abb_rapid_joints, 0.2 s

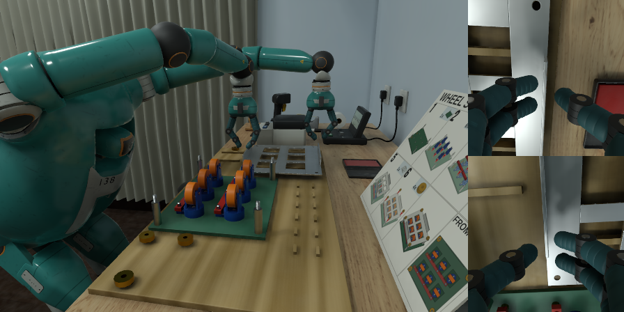R joints 149 -4 -105 48 131 -77 74, 433 250 842, 0 0 -100, 100 0 0, 15, tips 0 -16 145, 12 16 147, -12 16 147. L joints 126 63 -103 48 -66 84 9, 671 372 844, 0 0 -100, 100 -1 0, 15, tips 0 17 145, 12 -15 146, -12 -15 147. Torso joints 333. Base. Camera 614 -671 1083, -22 93 -29, 98 22 -4
T_ROB_R: MoveAbsJ [148.7,-3.6,-104.9,48.2,130.7,-76.5,74.0], vmax, fine, tool0;
T_ROB_R: g_MoveTo 15.2;
T_ROB_R: Set_thumb [0.0,-16.5,145.0];
T_ROB_R: Set_index [11.5,15.7,146.6];
T_ROB_R: Set_middle [-11.5,16.0,146.5];
T_ROB_L: MoveAbsJ [125.7,62.7,-103.1,48.2,-66.2,83.5,8.9], vmax, fine, tool0;
T_ROB_L: g_MoveTo 15.3;
T_ROB_L: Set_thumb [0.0,17.0,145.1];
T_ROB_L: Set_index [11.5,-15.5,146.2];
T_ROB_L: Set_middle [-11.5,-15.5,146.7];
Set_torso [333.2];
Set_base [0.0,0.0,0.0];

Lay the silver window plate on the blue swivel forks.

T_ROB_R: MoveAbsJ [148.5,-3.9,-104.9,47.8,130.6,-76.5,73.8], vmax, fine, tool0;
T_ROB_R: g_MoveTo 15.7;
T_ROB_R: Set_thumb [0.0,-16.9,145.1];
T_ROB_R: Set_index [11.5,16.4,146.7];
T_ROB_R: Set_middle [-11.5,15.7,146.1];
T_ROB_L: MoveAbsJ [125.5,62.9,-103.1,48.5,-66.3,83.2,9.1], vmax, fine, tool0;
T_ROB_L: g_MoveTo 16.0;
T_ROB_L: Set_thumb [0.0,17.3,145.2];
T_ROB_L: Set_index [11.5,-15.8,146.3];
T_ROB_L: Set_middle [-11.5,-15.2,146.7];
